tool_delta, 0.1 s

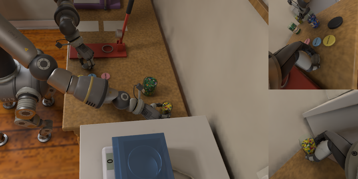R 200 785 499, 75 45 48, 53 0 -85, 38, tips 14 13 104, 17 63 105, 3 64 105, -11 59 102, -23 71 92. L -172 822 766, 0 100 0, -85 0 53, 30, tips 13 -17 104, 20 -60 105, 4 -60 105, -8 -34 51, -17 -33 45. Camera 835, 7 79 61, 100 -9 0

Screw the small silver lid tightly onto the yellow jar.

R505499494500500500485t502537488i500478494m501487497r500495499l500500500 L501500496500500500485t504464485i497519494m500518493r499500499l500500498
